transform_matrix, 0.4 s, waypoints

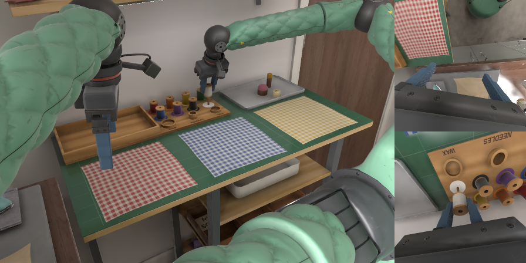R 822 -2 79, 34 0 -94, 1 100 0, 31. L 378 470 253, 3 7 -100, -94 34 0, 110. Base. Camera -142 564 574, 75 -40 -52, -49 -87 -4
right matrix: -0.940 0.011 0.341 0.822 0.012 1.000 0.000 -0.002 -0.340 0.004 -0.940 0.079; gripper: 0.031
left matrix: -0.337 -0.941 0.027 0.378 -0.938 0.338 0.075 0.470 -0.079 0.000 -0.997 0.253; gripper: 0.110
base: 0.000 0.000 0.000

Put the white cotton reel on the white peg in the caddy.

right matrix: -0.940 0.018 0.341 0.822 0.019 1.000 -0.002 -0.003 -0.340 0.005 -0.940 0.069; gripper: 0.028
left matrix: -0.349 -0.937 0.032 0.378 -0.934 0.351 0.072 0.470 -0.078 -0.004 -0.997 0.253
